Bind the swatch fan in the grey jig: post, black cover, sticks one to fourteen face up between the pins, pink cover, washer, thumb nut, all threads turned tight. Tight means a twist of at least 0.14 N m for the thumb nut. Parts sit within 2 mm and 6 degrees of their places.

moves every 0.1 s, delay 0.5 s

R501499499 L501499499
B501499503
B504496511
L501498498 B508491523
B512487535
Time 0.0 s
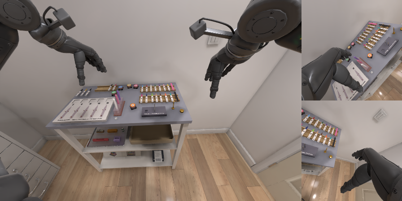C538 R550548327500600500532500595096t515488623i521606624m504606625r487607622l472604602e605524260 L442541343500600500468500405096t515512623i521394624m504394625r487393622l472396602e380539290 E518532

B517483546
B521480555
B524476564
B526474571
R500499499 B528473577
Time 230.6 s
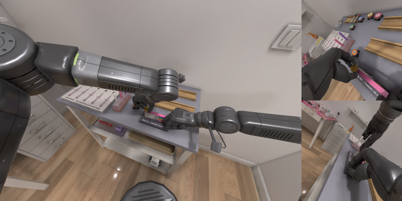C545 R521605310461591515416458533000t515544622i524551625m505551625r490542558l479541553e628552265 L496590327500600500565500424020t515471625i524437626m506437625r490460566l479461560e436522295 E492538

Rt500499500 L498499499500559500500l500499498
Rr500499501l501499501 L498499498500563500500r499499498l500499498e443509488
Rr500500501l501500501 L499500498500564499500
Ri499498500r500500501 L500499499500564499500e452512484
Rl500500501 L500499499500557499500
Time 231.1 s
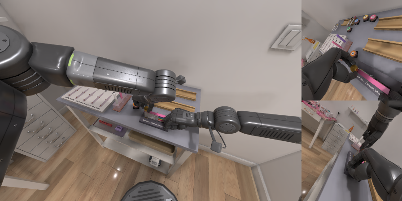C545 R521605310461591515416458533000t515544622i524551625m506551625r490542559l478541553e628552265 L496590327500600500551500414019t515470625i524436626m506437625r491460562l479461556e434522295 E492538

Rt500502500i499497499m500498499r500500501 L499499499500550499500t499494498i500504499r500499499
Rt500504499i498496498m500497498r500500499l500500499 L500499499500545499500
Rt500500501i499498499m500499499r499501498l500501498 L499499500500544499500t499495499e488521500
Rr500500499l500500499 L499499499501544499500t499496499
Rt500499500m500499500l501500501 L499499499501544500500r500500501l501500501e502527508
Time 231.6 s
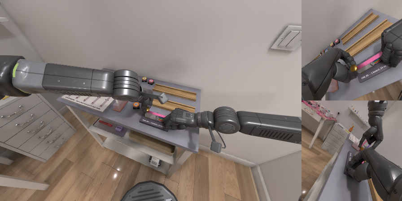C545 R521604310461591515416458533000t515544622i524551626m506551625r490542560l479540554e629552265 L496590327499600500447500415019t516470625i523436626m506437625r490459560l478460554e407527288 E492538

Rr500499501 L499500499500547500500i499503499
Rt500502499i499496499m500497499 L499499499500551500500
Rt499500500i499498499m500498499 L499499499500556500500e532526519
Rt500502500i499497499m500497499 L499499499500561500500
Rt500503499i499496499r500501498l500500499 L500499499500563500500e555509521
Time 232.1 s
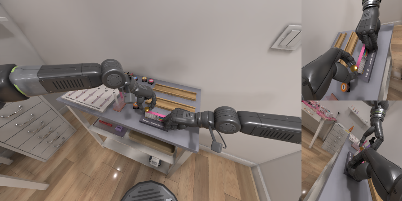C545 R521604310461591515416458533000t515544622i524551626m506551625r490542559l478541553e629552265 L496590327500600500407500464019t515471624i524436626m506437625r490458559l478460554e402535288 E492538

Rt500499500i500498499m500499499r500501499 L500500498500563500500i500503499
Rt500499500 L499499498501548500500t500498500i500501500m500501500
Rt500503499i499496498m500497498 L499499498500526500500t500501500i500499500m500499500
Rt499500500i500500499m500499499r500500499 Lt500501500i500499500
Rm500499500r499500500 Lt500502500i500498500m500498500
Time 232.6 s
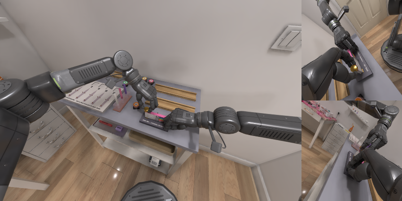C545 R521605310461591515416458533000t515544622i524551626m506551625r490541560l479541554e629552265 L496591327500600499413500549019t515471624i523436626m506437625r490458560l479460554e413549296 E492538

Rr500500501l500500501 Lt500502500i500497500m500497500
Lt500502500
Rt500504498i499499499m500497498
Rr500500498l501500499 Lm500499500r500501501l500500501
Rt500499500i500501500m500499500r500501498l500501498 L499499499501484500500r500500502l500500502e484497497
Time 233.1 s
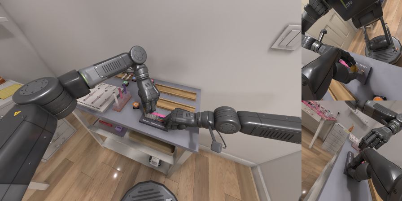C545 R521604310461591515416458533000t514543622i524549625m506551625r490542558l479541553e629552265 L496590327500600499449501586022t515472625i524435626m506436625r490458560l479460554e430550300 E492538

Rr500500499l500500499 L499499500501461500500r500500502l500500503
Ri501502500r500500501l500500501 L498499500501443500500r500500502l500500502e444495484
Rr500499502 L498499499500437499500r500500502l500500502
Rt500502499i501501500m499498499 L499498498500438499500r500500502e450482478
Rt500504498i500500499m499497498r500500499l501500499 L500498498500442499500e463471479
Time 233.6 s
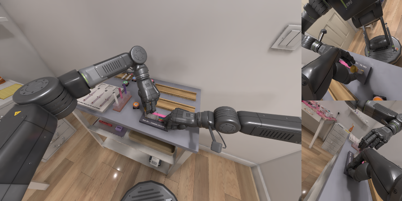C545 R521605310461591515416458533000t514543622i523548625m506550625r490542558l479541553e629552265 L496590327500600499449501586027t515474625i524432626m506433625r490459561l479460555e430550300 E492538

Rr500501498 L500497499500447499500r500501501l500501501e475460480
Rt500502499i500501500m500499499r500501497l500501498 L500498499500452499500r500501501
Rt500499500i501503500m501500500r499500499l500500499 L499498499501456499500
Rr500500501l500500501 L499499498500458499500r500500501l501500501
Rr500499502l501499502 L500498499500459499500r500500501
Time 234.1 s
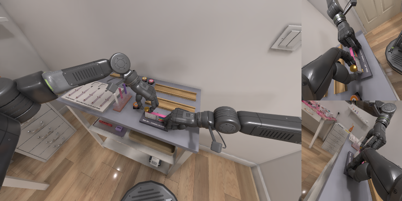C545 R521604310461591515416458533000t514542621i524548625m505550625r490541560l478541554e629552265 L496591327499600500401499514027t515474625i524432626m506433625r490459564l478460558e409547294 E492538

Rt500502499i501502500m500498499r500500502 L500499498500459500500e514481500
Rt500504499i500501500r499500500l500500499 L500499499500457500500e515500508
Rt500500501i501503501m500499500r500501498 L500499499500449500500e523505514
Rm499500500r500500499l500500499 L499498500500442499500
Rt500501499i501502500m500499499r500500501l501500501 L500498500501437500500
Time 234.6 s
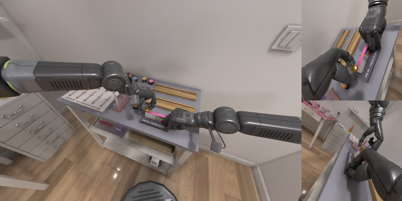C545 R521605311461591515416458533000t514542621i524548625m506550625r490542558l478541553e629552265 L496591327500600500418500443027t515474625i524432626m506433625r490459566l479461560e403529287 E492538

Rt500504498i500499499m500497498r500500501l501500500 L500498500501435500500e560485513
Rt499499500i500502500m500499500r500501499l500501499 L499499499500435501500
Rr500500499l501500500 L498499499500441501500t500496500i500504500m500503500
Rr500500501l500500501 L499500498500461501500t500494500i500506500m500505500
Rr500499502l500499502 L499499498t500494500i500506500m500505500
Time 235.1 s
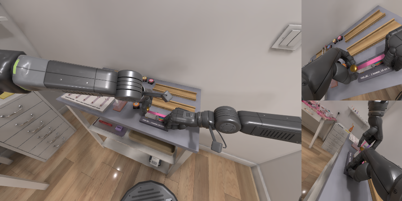C545 R521604310461591515416458533000t514542621i524549625m505550625r490542558l478541553e629552265 L496590327501600500494500400027t515474625i524432626m506433625r490459566l479461560e417523291 E492538

Rt500504499i501501500m500497498 Lt500498500i500501500m500500499
Rr500500499l500500499 Lt501494498i499503499m500501499r500500498l500500498
Rr500501497 Lr500500497
Rt500499500i501503501m501500500r500501498 L500499499500505500500t501493498i499505499m500503500r500500497l500500497
Rr500500501l501500500 L500499499499525499500r500500497e481496496
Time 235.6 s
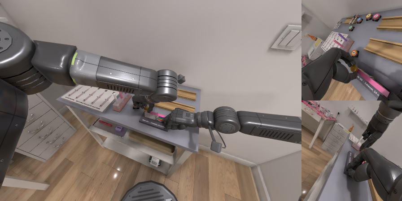C545 R521605310461591515416458533000t514542621i524548625m505550626r490542559l479541553e628552265 L496590327500600501564501423020t515471625i524436626m506436625r490459566l479461560e436521294 E492538

Rl501500501 L499499499499546499500r500500497l501500498
Rm500499499r500499502l501500502 L498499499500560500500r500500497l501499498
L498500499500564500500e442512489
Rt500502500i500500499m499498499 L499500499500564499500
L499499499500563499500r500499499l500499498e452514485
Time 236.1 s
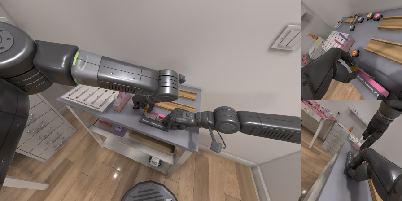C545 R521605310461591515416458533000t514542621i524548625m506550625r490542558l478541553e628552265 L496590327499600501561501421019t515470624i524436626m506437625r490460563l479461557e437521294 E492538

Rt500504499i499499500m500497499r500501499l500500499 L499499498501556499500
Rr500501498l500500498 L500499499501549499500e475512491
Rt500502499i500501500r499501497 L500499499500545499500
Rt499499500i500501500m500499499r499500499 L499499499499544499500
Rr500500501l500500501 L499500499500543499500e495529506
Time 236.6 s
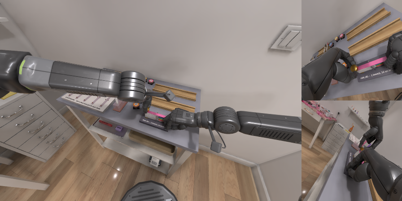C545 R521605311461591515416458533000t514542621i524548625m505550625r490541560l479541555e629552265 L496591327500600499471499404019t515470624i524436626m506437625r490459560l479460555e414524291 E492538

Rr500499502 L499500499500544500500
L499499499501547500500
Rm500499500l501500501 L499499499500552500500e521532517
Rt499491502i500501501m500501501r500499506l501499506 L499500499500556500500
Rr500499507 L500500499500561500500t499494498i500505498
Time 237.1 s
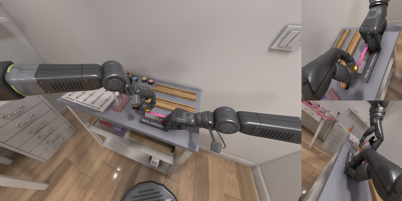C545 R521605311461591515416458533000t514543621i524550625m506551625r490542558l479541553e629552265 L496591327500600499412500453019t515470624i524436626m506437625r490459559l479459553e402532288 E492538

Rl500499504 L500500498500564500500e556512521
L499499498500562500500
Rt500494502 L499498498500545500500
Rm500499499 L499499499500523500500
Rt500492502i500498499 L498499499
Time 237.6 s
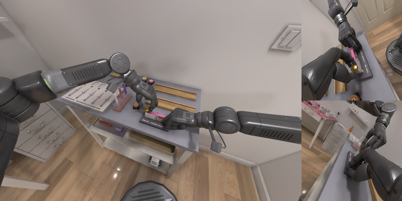C545 R521605310461591515416458533000t514541621i524551626m506551626r490540563l479540557e629552265 L496591327500600499405500532019t515470624i524436626m506437625r490459559l479459553e409546294 E492538

Rt501497501i499496498m500497498r500500498l500500498
Rt501500500i499496498m500496498r500500497l501500497
Rr500500497
Rr500500497l501501497
Rt501500501r500500497 Lt500495499i499503499
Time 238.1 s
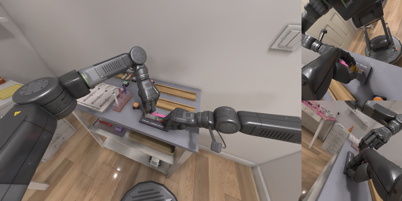C545 R521604310461591515416458533000t514540621i524551626m506551625r490540566l479539560e628552265 L496591327501600499449501586019t515471624i524437625m506437625r490459559l479459553e430550300 E492538

Rr500500497l500500498 Lt500498500i500501500m500501500
Rr500500497l500500498 Lt500501500i500499500m500499500
Rm500497499l500500498 Lt500501500i500499500
Rr500501497l500501498 Lt500502500i500498500m500498500
Rt501500500l500501498 Lt500502500i500498500m500497500
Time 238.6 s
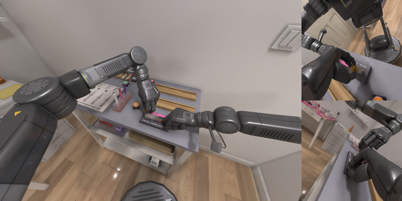C545 R521605310461591515416458533000t514540621i523548624m506549624r490540562l479540556e629552265 L496591327500600499449501586019t514471624i524437625m506437625r490459559l479459553e430550300 E492538

Rr500501498 Li500498500
Rt501501500r500501499l500501499
Rr500501499l500501499 L499499499501498500500i500499500m500498500r500500502l500501502
Rr500501499 L499499499501479500500r500500503l500502503e479497496
Rr499501499 L499499499501457500500m500499500r500500503l500502503
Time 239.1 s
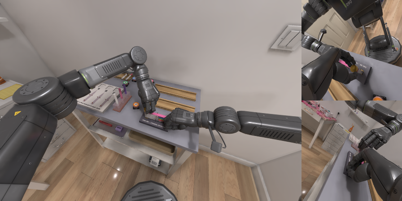C545 R521604311461591515416458533000t514540622i524548624m506549625r490541558l479540553e629552265 L496591327500600499449501586023t514473624i524435626m506435625r490459559l479459553e430550300 E492538

Rr499501499 L498499499500441500500r499500503l501501503e443494483
L499498499500437499500t501500500l500500502
Rr500501500 L500498499500439499500i499500500r500500502l500500502e455480479
L501498499500442499500r500500502l500500502e464469478
L500498499500448499500e477459480
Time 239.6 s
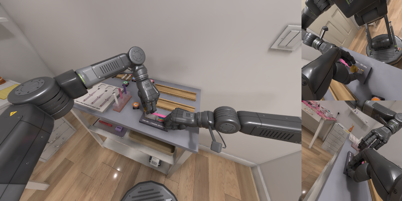C545 R521604310461591515416458533000t514540622i524548624m506549625r490542556l478542551e628552265 L496591327499600500437500578026t514474624i524433626m506432625r490459562l479461556e428550300 E492538

L499498499501454499500r500501501
L499498499501457499500
L500498498500458499500e508455488
L500498498500459499500e514464493
L500499498500459500500e514482500
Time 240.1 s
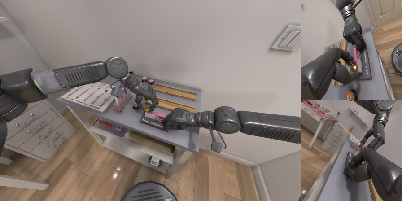C545 R521604310461591515416458533000t514540622i524548624m506549625r490543556l478542551e629552265 L496591327499600500401499485027t515474624i523433626m506432625r490459565l478461559e404539290 E492538

L499499499500456500500e515505510
L499499500500448500500
L499498501500442499500
L500498500501438500500
L500499499500436500500e558489513
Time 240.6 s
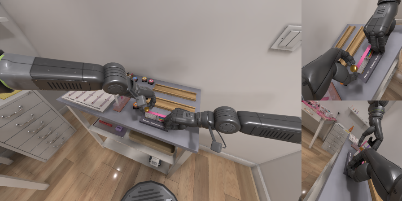C545 R521605311461591515416458533000t514541622i524548624m506549625r490543556l478542551e629552265 L496591327500600500432500426027t515474624i523433626m506432625r490460566l478461560e407522286 E492538

L500499499500436501500
L499499499500443501500t500497500i500504500m500504500e554497508
L499498498500463501500t500495500i500505500m500505500
L499499498500484500500i500506500m500505500
Lt500499500i500501500m500501500
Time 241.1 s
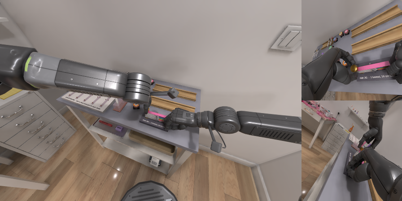C545 R521605311461591515416458533000t514541622i524548624m506549625r490543556l478542551e629552265 L496591328500600500507500400027t515474624i523433626m506432625r490460566l478461560e419521291 E492538

Lt501496499i500503499m500501499r500500499l500500499
Lt501494499m500501499r500500497l501500497
L500499499500507500500t501493499i499504499m500503499
L499499499500527500500i499504499r500500497l501499497
L499499500500548500500r500500497e457499493
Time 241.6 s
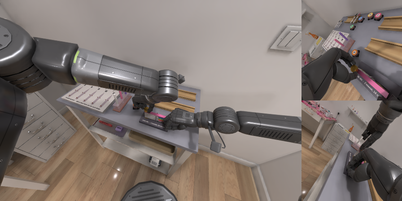C545 R521605311461591515416458533000t514541622i524548624m506549625r490543556l478542551e628552265 L496591328500600501565501424020t515472625i524437626m506437626r490460566l478461560e438520294 E492538

L498499499500561500500l500499498
L499499499500564500500e443509488
Rt501500500 L499499499500565500500t499494498r500499498l500499498
L499500499500561499500e454513486
L499499499500554499500
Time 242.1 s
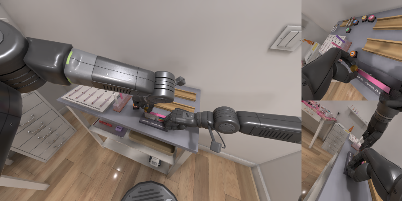C545 R521605311461591515416458533000t515541622i524548624m506549625r490543556l478542551e628552265 L496591328500600500548500412019t516471625i524436626m506437625r490460562l479461556e435520294 E492538

L500499499500548499500
L500499499500544499500
L499499500500543499500e487526502
L498499500500542499500e494526505
L499499500500544499500
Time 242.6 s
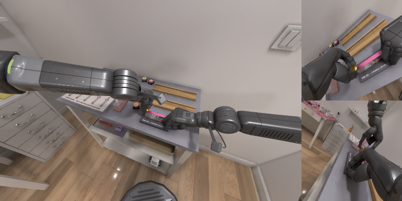C545 R521604311461591515416458533000t514540622i524548624m506549625r490543556l478542551e629552265 L496591327499600500451500413019t516471624i524436626m506437625r490459559l479459553e410524288 E492538

L499499499501548500500
L499500498501551500500
L499500498500556500500e533527520
L499500499500561500500
L500499499500564500500e556510521
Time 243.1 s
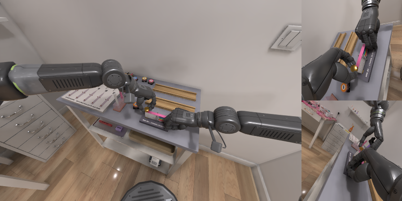C545 R521604311461591515416458533000t514541621i524548624m506549625r490543556l478542551e629552265 L496591327500600499406500465019t515471624i524436626m506438625r490459559l479459553e402533288 E492538

L500500498500563500500t500495499m500501500r500499500
L499499498500546500500t500498500i500502500
L499499499500524500500t500501500i500499500m500499500r500501500
Lt500501500r500501500
Lt500501500i500498500m500498500
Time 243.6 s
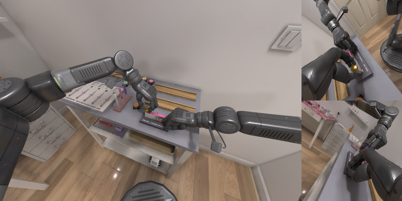C545 R521605311461591515416458533000t515540621i524548624m506549625r490543556l478542551e629552265 L496591327500600500414500550019t515471624i524436626m506437625r490459559l479459553e413548296 E492538

L498499499t500502500i500497500m500497500
Lt500502500
hold
Li500499500m500498500r500500502l500500502
Lr500500504
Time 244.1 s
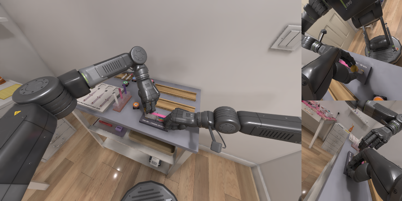C545 R521605310461591515416458533000t515541621i524548624m506549625r490543556l478542551e629552265 L496591327501600499450501586022t516472625i524435626m506436625r490459559l479459553e430550300 E492538

L499499499501498500500
L499499499501481500500r500499503l500500502e480497496
L499499499501459500500r500500502
L498499499500442500500r500500502l500500502e445494484
L499499499500437499500
L499499499500439499500r500501501e454481479
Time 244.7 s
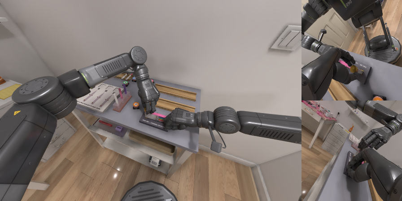C545 R521605310461591515416458533000t515541621i524548624m506549625r490543556l478542551e629552265 L496591327500600499449501586027t515474625i524432626m506432625r490459562l478459555e430550300 E492538

L500499499500443499500r500501501l500501501e465470479
L500498499500447499500e477459480
L500498498501454499500l501501502
L500498498501458499500e500453485
L500499499500460499500
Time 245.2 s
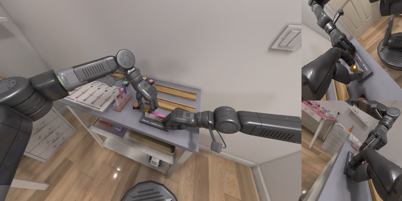C545 R521604310461591515416458533000t515540622i524548624m506549625r490543556l478542551e629552265 L496591327499600500408499540027t515474625i524432626m506432625r490459565l478459557e413547295 E492538

L500498499500460499500
L499499498500460499500e514480498
L499499499500459500500e513501507
L499499500500452500500e519507513
L499499500500445500500
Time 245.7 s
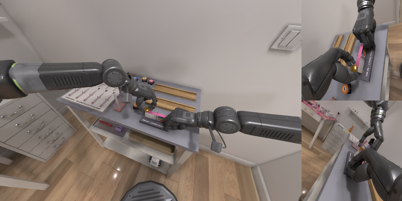C545 R521605311461591515416458533000t515541621i524548624m506549625r490543556l478542551e629552265 L496591327500600500408500460027t516474625i524432626m506432625r490460566l479461559e403530287 E492538

L500498500500439500500
L500498499500436500500e559485512
L500498499500435500500
L499499499501438501500t499497500i500504500m500502500
L499500498500456501500t499495500i500507500m500505500
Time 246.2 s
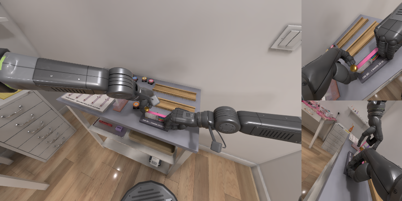C545 R521604310461591515416458533000t515541621i524548624m506549625r490543556l478542551e629552265 L496591327500600500453500412027t516474625i524432626m506432625r490460566l479461560e410522287 E492538

L499500498500479501500t500495500
Lt500499500i500503499m500505500
L499499499t501495498i499504498m500500499l500500499
Lt501493498m500500499r500500497l500500497
L500499499500502500500t501492498i499504499m500501499
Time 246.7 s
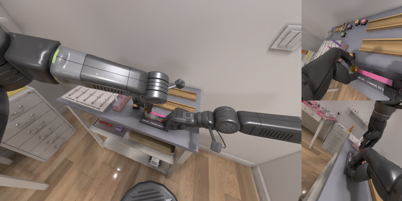C545 R521605311461591515416458533000t515541621i524548624m506549625r490543556l478542551e629552265 L496591328500600501550500413026t515474625i524433626m506433625r490460566l479461560e434518292 E492538

L499499499500520499500t501494499r500500497l500500497e484495496
L499499499500543499500r500500497l500500498
L498499499500559500500i500505499l500499498
L499499499500564500500e440510490
L499499499500564500500r499499499l500499498
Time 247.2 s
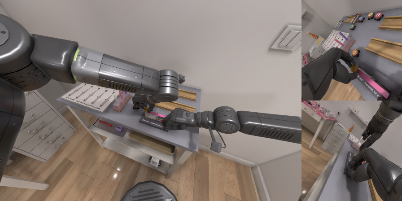C545 R521605311461591515416458533000t515541621i524549624m506549625r490543556l478542551e629552265 L496591327499600501565501424019t515471624i524437625m506437625r490460564l479460558e439518293 E492538

L500499499500562499500e450515487
L499499499500556499500e461513488
L499499499500549499500r500499499
L499499499500544499500
L500499499500542499500e485524502
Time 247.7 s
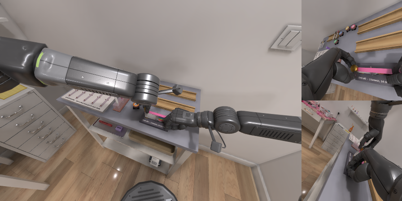C545 R521605311461591515416458533000t515541621i524548624m506549625r490543556l478542551e629552265 L496591327500600500506500400019t515471624i524437626m506437625r491460561l479460555e422519291 E492538

L499499500500542499500e493525505
L499499500501542500500
L499499499501545500500
L499500498500549500500
L499499499500554500500
